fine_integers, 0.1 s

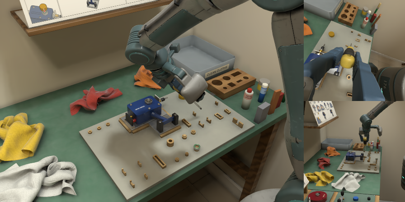R 482 -119 193, -7 -62 -78, -100 7 4, 31. Base. Camera 13 436 695, 59 -53 -60, -66 -75 0
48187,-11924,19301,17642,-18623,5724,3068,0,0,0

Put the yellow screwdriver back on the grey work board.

44049,-14013,16335,16112,-17702,6957,2112,-4,2,5
